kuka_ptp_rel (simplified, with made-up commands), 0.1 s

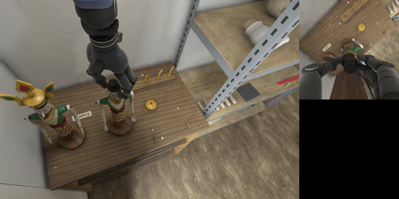R joints 110 18 -120 87 -70 22 -65, 843 -65 327, -5 -1 -100, -74 -68 4, 45, tips 0 -34 177, 15 32 178, -15 33 178. Torso joints 767. Base. Camera 531 5 801, 41 -29 -87, -44 -89 9

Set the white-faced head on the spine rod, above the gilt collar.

GRIP(54.0)
SET_thumb({thumb_x 0.0, thumb_y -2.3, thumb_z 0.0})
SET_index({index_x 0.0, index_y 2.2, index_z 0.0})
SET_middle({middle_x 0.0, middle_y 2.2, middle_z 0.0})
